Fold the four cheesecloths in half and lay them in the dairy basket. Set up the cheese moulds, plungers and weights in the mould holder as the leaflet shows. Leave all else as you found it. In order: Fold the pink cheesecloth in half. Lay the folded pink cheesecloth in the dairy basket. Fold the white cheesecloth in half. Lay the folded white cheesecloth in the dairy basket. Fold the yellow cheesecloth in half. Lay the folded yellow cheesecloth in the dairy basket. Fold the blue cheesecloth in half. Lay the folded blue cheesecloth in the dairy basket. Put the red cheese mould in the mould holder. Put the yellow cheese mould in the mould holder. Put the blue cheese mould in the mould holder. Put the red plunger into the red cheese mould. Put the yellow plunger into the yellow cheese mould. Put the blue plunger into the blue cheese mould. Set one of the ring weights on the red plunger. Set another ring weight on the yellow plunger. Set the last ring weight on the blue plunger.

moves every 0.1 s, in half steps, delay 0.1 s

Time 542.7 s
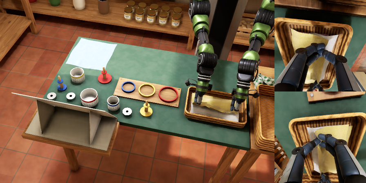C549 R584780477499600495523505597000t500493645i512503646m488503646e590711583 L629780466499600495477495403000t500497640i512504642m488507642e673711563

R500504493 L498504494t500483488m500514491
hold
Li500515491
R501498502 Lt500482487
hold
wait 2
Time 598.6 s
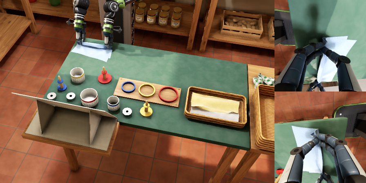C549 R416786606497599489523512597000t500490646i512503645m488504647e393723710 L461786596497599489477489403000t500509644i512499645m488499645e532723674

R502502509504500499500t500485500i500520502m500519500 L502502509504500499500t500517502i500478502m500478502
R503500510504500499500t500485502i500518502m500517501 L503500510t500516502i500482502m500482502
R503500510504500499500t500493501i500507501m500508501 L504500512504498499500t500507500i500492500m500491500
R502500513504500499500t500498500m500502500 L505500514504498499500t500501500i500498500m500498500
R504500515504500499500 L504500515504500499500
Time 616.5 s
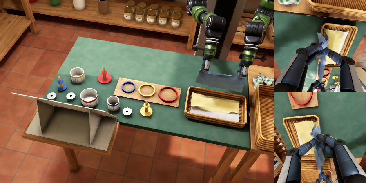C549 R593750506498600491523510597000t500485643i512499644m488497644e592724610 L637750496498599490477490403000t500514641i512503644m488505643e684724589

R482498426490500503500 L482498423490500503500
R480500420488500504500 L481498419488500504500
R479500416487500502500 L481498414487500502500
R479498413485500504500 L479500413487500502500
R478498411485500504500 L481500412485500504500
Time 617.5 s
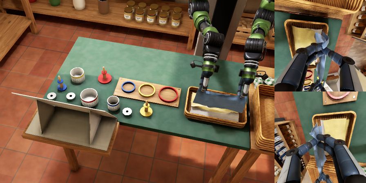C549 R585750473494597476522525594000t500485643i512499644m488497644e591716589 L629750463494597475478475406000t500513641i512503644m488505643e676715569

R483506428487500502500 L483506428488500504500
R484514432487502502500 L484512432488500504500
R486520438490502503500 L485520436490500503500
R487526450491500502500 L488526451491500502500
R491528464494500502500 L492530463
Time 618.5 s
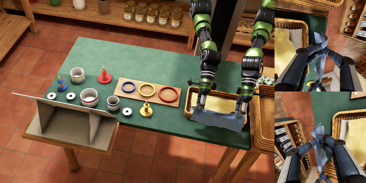C549 R580759453492594466522535591000t500485643i512499644m488497644e589706575 L624759443492594466478465409000t500513641i512503644m488505643e670705556

R504524522502500499500 L506524521503500500500
R509520536504500499500 L509518536504500499500
R511514544506500498500 L511514544506500498500
R511514552509500498500 L511514552509500498500
R511512552509500498500 L513514553509500498500
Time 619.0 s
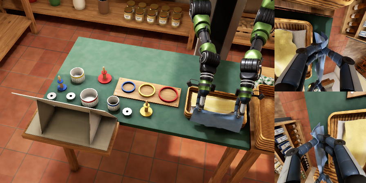C549 R581765457492594468522533592000t500485643i512499644m488497644e590708578 L625765447492594468478467408000t500513641i512503644m488505643e672707559

R510516550509500498500 L513516550509500498500
R511516547 L512518549
R509518546506500498500 L511516544506500498500
R509518546506500498500 L511516544506500498500
R510518543506500498500 L511516542506500498500
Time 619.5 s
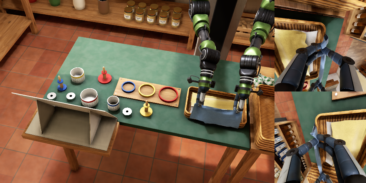C549 R583768467493596472522528593000t500485643i512499644m488497644e590713585 L627768456493596473478472407000t500513641i512503644m488505643e674713565

R510518543507500500500 L511518542506500498500
R509516538507500500500 L511518537506500498500
R509516536507500500500 L509516536506500498500
R507516532506500498500 L508516531507500500500t500477488
R506514528506500498500 L507516530507500500500
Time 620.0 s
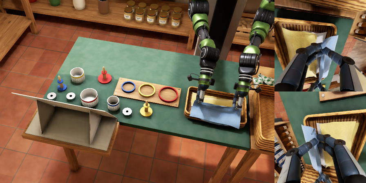C549 R585772474494597477522524595000t500485643i512499644m488497644e591716591 L629772464494597476477476406000t500513641i512503644m488505643e676716570

R506514528506500498500 L508514527506500498500
R506514525506500498500 L506514525506500498500
R505512524 L506514525
R504512522504500499500 L505512524504500499500
R504512522504502499500 L506510521504500499500
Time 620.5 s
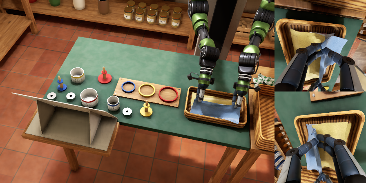C549 R586775479496598480522520595000t500485643i512499644m488497644e591718594 L630775469495598481477480405000t500513641i512503644m488505643e678717573

R506510521 L504510519504500499500
R504510519504500499500 L506510518
R503508518 L504508519
R503506518 L505506516502500499500
R502506516502500499500 L504506515
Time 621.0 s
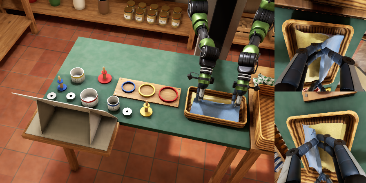C549 R587777483496598483523517596000t500485643i512499644m488497644e591719596 L631777473496598483477482404000t500513641i512503644m488505643e678719575

R504504515 L504506515502500499500
R502504513 L504504515503500500500
R503504510 L503502510
hold
hold
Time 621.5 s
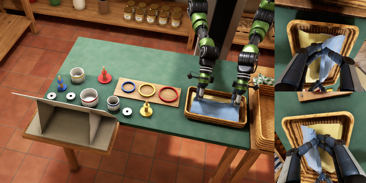C549 R588778485497599484523516596000t500485643i512499644m488497644e591720598 L632778475496599484477484404000t500513641i512503644m488505643e679719577

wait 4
L502498503
hold
hold
hold
R500498503503500500500i500481488m500479487 L501498502502500499500i500520487m500518489
Rt500518491i500491493m500490493 L502498503t500484493i500510493m500508494
R499498506504500499500t500503499i500509500m500510500 L501498504503500498500t500499500i500490500m500488501
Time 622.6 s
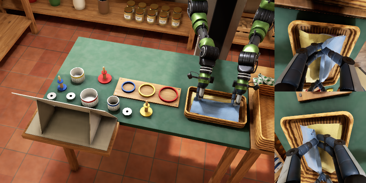C549 R588779486497599484523516596000t500485643i512499644m488497644e591720598 L632779475496599485477484404000t500513641i512503644m488505643e679719577

R500498507504500499500t500492502i500522502m500524502 L502498506504500499500t500509504i500482502m500477503
R502498509504502499500t500489504i500523503m500525503 L502498509504500499500t500512504i500475502m500477503
R503498510504500499500i500518502m500520502 L503498510504500499500t500512504i500479502m500480503
R504498512506500498500i500508501m500508501 L504498512506500498500t500505501i500489501m500490501
R504498512506500498500t500499500i500502500m500502500 L502498513506500498500i500497500
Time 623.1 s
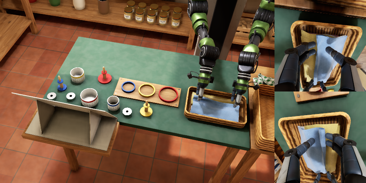C549 R588779487497599487523513596027t500477645i512521646m488521647e591720598 L632779476497599487477487404026t500523645i512480646m488481646e679719577

R502498513507500500500 L502498513506500498500m500499500
R504498515507500500500 L502498513507500500500
R504498515509500498500 L504498515509500498500
R505498516509500498500 L505498516509500498500
R505498516510500497500 L504496519509500498500
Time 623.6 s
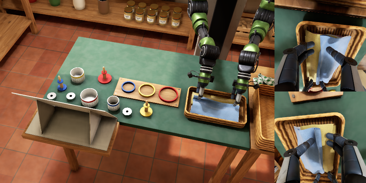C549 R588779489498600493523508597031t500476646i512523646m488524647e591720597 L633779479498600493477492403031t500525645i512477646m488477647e679719577

R504496519510500497500 L504496519510500497500
R504496522510500497500 L504496522510500497500
R505496524510500497500 L505496524512500496500
R505496526510500497500 L506496525510500497500
R506494528510500497500 L508496527510500497500
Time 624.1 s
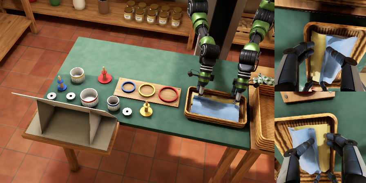C549 R589778493500600499523501597031t500476646i512523646m488524647e591720597 L634778483500600499477499403031t500525645i512477646m488477647e679719577

R507494530 L506494528
R507494530506500498500 L507494530506500498500
R508492531504500499500 L506492531504500499500
R508490531 L507490532
R508484534500500500500 L508484534
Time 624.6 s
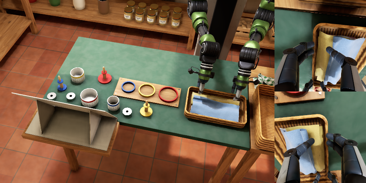C549 R591777499501600504523496597031t500476646i512523646m488524647e591721600 L635777488501600504477504403031t500525645i512477646m488477647e680720579

R509476536497500500500 L511476537498500501500
R509464538494500502500 L509464538494500502500
R510456543494500502500 L511456542491500502500
R511454544494500502500 L511454544
R511456547 L512456546
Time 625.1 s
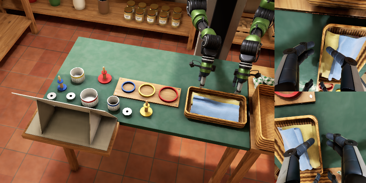C549 R592772505500600501523499597031t500476646i512523646m488524647e591723607 L637772495500600501477501403031t500525645i512477646m488477647e683723586

R512460549 L513458550
R511460552 L511460552
R514462555 L512462556
R514464555 L513466553
R511474542 L511474542
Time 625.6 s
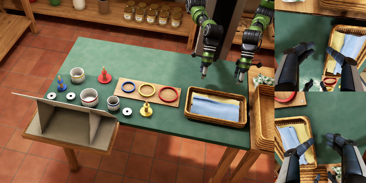C549 R594764515500600500523500597031t500476646i512523646m488524647e591726616 L639764505500600500477500403031t500525645i512477646m488477647e687725593

hold
hold
R500498503
hold
hold
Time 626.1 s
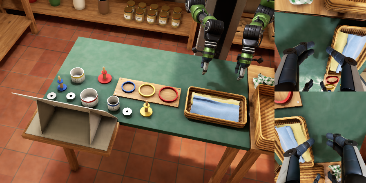C549 R596762519500600500523500597031t500476646i512523646m488524647e591726620 L640761508500600500477500403031t500525645i512477646m488477647e689726597

hold
hold
R502498503
R502498503
hold
hold
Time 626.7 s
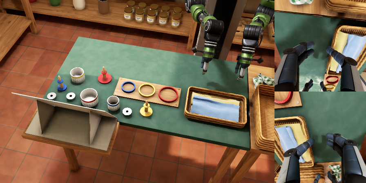C549 R596761519500600500523500597031t500476646i512523646m488524647e591726620 L640761508500600500477500403031t500525645i512477646m488477647e689726597

hold
B501495500
B503488500
B506478500
B509469499
B511460499
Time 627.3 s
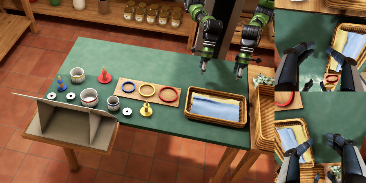C549 R592761519500600500523500597031t500476646i512523646m488524647e587726620 L637761508500600500477500403031t500525645i512477646m488477647e684726597

B512453499
B514447500
B516441499
B517436499
B518432499
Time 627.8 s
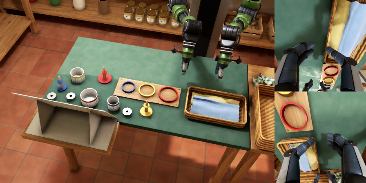C549 R565761518500600500523500597031t500476646i512523646m488524647e561726619 L610761507500600500476500403031t500525645i512477646m488477647e658726595

B519430499
B519429499
B519429499
B519430499
B518433499
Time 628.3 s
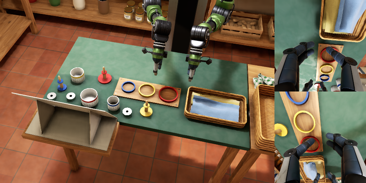C549 R527761517500600500524500597031t500476646i512523646m488524647e524726618 L572761506500600500476500403031t500525645i512477646m488477647e621726594

B517437499
B515442499
B514448499
R504498502 B512455500
B510462500
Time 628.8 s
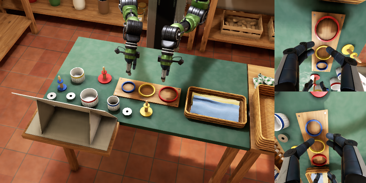C549 R494762516500600500524500597031t500476646i512523646m488524647e491726617 L538761505500600500476500403031t500525645i512477646m488477647e588726593

B508470500
B506480499
B503489500
hold
hold
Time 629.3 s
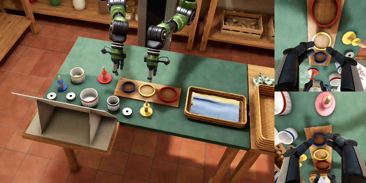C549 R479762516500600500524500597031t500476646i512523646m488524647e477726617 L524761505501600500476500403031t500525645i512477646m488477647e574726592

hold
hold
hold
hold
hold
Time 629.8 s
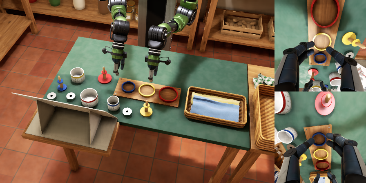C549 R480761516500600500524500597031t500476646i512523646m488524647e477726616 L525761505500600500476500403031t500525645i512477646m488477647e574726592

hold
hold
hold
R501498502 L501498502
Re501512494 Le496512495
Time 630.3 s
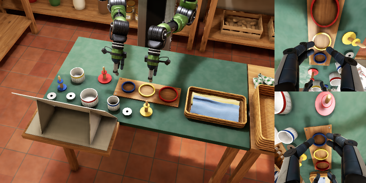C549 R480761516500600500524500597031t500476646i512523646m488524647e477726617 L524761505500600500476500403031t500525645i512477646m488477647e574726592

Re500524490 L498496501e494524492
R500496503e500536487 Le494536489
Re501542484 Le492542486
Re501544482 L501498502e491544484
R501498502e503546480 Le491546484
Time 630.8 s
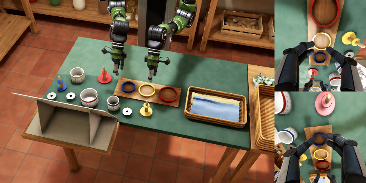C549 R480761516500600500524500597031t500476646i512523646m488524647e477731615 L524761505500600500476500403031t500525645i512477646m488477647e573730591

Re503544480 Le491544484
R501500502e501540482 Le491540484
Re501530484 L501500502
hold
hold
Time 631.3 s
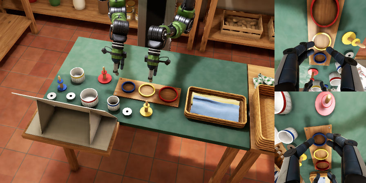C549 R480761516500600500524500597031t500476646i512523646m488524647e477739612 L524761505500600500476500403031t500525645i512477646m488477647e572739589

hold
hold
R491498494500504500500t500492500i500507500m500507500 L510498507500496500500
R482496486500508500500t500484500i500516500m500515500 L518494511500494500500
R473494478500512500500t500477500i500523500m500523500 L529492516500490500500
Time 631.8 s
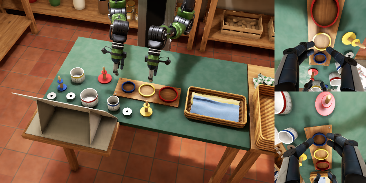C549 R480761515500600500525500597038t500472646i512527647m488527647e477740612 L525761505500600500476500403031t500525645i512477646m488477647e571740589

R471494474500514500500t500474500i500526500m500526500 L536490518500490500500
R470494473500516500500t500474500i500526500m500526500 L543490520500488500500
R466492471498518501500m500518499 L547492522500486500500
R463492471498518501500 L550490523500484500500
R463492471498520501500 L552490523500484500500
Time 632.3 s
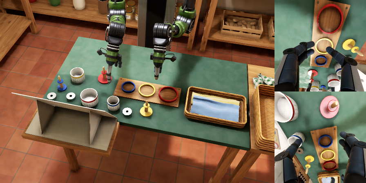C549 R473760510500600500535500594107t500437646i512561647m488561647e476739606 L532760508500600500484500401031t500525645i512477646m488477647e575741592

R462494469500520500500 L555490523499482498500
R462496469500520500500 L560490523499482498500
R460496467500522500500 L562492526500480500500
R459498469498522501500 L566492525500480500500
R457498470498524501500 L568492527500480500500
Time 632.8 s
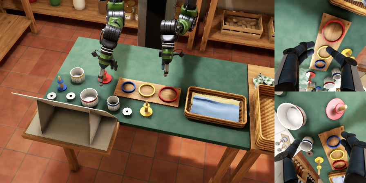C549 R466759503501600500547499588110t500436646i512562647m488563646e475736600 L544758512500600500496500400031t500525645i512477646m488477647e579742598

R457498470498524501500 L569492525500478500500
R456498471500524500500 L572494526502478499500
R454502472500526500500 L574496525502476499500
R451506472500528500500 L575496523500476497500
R448512471498530501500 L577496522499476498500
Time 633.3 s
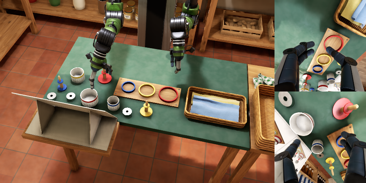C549 R457760497500600500561499579110t500436646i512562647m488563646e473734593 L557757517499600500511500401031t500525645i512477646m488477647e582742605

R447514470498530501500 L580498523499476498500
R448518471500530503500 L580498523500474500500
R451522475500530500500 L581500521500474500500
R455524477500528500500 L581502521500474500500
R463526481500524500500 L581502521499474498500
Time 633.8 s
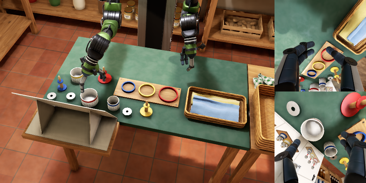C549 R447763491500600500576500565110t500436646i512562647m488563646e470730586 L573757521499600500528500404031t500525645i512477646m488477647e584742612

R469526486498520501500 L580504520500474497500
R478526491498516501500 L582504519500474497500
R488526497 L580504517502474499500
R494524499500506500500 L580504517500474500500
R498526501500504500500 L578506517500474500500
